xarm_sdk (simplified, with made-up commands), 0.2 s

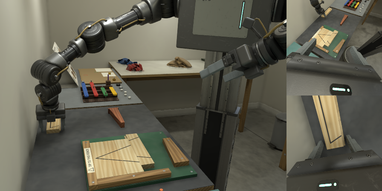R 489 -578 877, -24 -24 -94, -72 70 0, 74. L 479 80 1205, -18 -80 -58, -90 37 -22, 110. Base. Camera 1166 205 1361, -84 -43 -32, -47 88 4
right.set_servo_cartesian([489.4, -578.4, 876.8, 179.7, -19.7, -134.2])
right.set_gripper_position(574)
left.set_servo_cartesian([479.4, 79.8, 1205.4, -158.9, -51.8, -128.9])
left.set_gripper_position(850)
base.move(0.0, 0.0, 0.0)

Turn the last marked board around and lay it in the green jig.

right.set_servo_cartesian([488.9, -578.8, 876.7, 180.0, -19.7, -134.2])
right.set_gripper_position(285)
left.set_servo_cartesian([479.4, 79.9, 1205.4, -158.9, -51.8, -128.9])
